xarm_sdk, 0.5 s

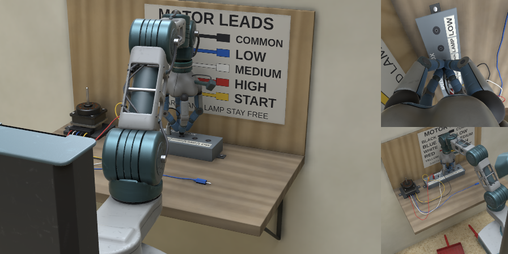R 672 110 74, 0 0 -100, -54 84 0, 6, tips 0 -12 157, 10 0 157, 0 12 158, -13 0 158. Camera -833 -554 719, 86 36 -37, 39 -92 0
arm.set_servo_cartesian([672.0, 110.5, 73.8, 179.9, -0.1, -147.2])
arm.set_gripper_position(30)
arm.move_thumb(0.0, -12.1, 157.4)
arm.move_index(10.5, 0.0, 156.7)
arm.move_middle(0.0, 12.5, 157.9)
arm.move_ring(-13.5, 0.0, 158.1)

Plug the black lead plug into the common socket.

arm.set_servo_cartesian([672.2, 109.7, 66.4, 179.9, -0.2, -147.2])
arm.set_gripper_position(0)
arm.move_thumb(0.0, 13.9, 140.4)
arm.move_index(-22.5, 0.0, 130.7)
arm.move_middle(0.0, -25.5, 128.9)
arm.move_ring(24.5, 0.0, 129.1)
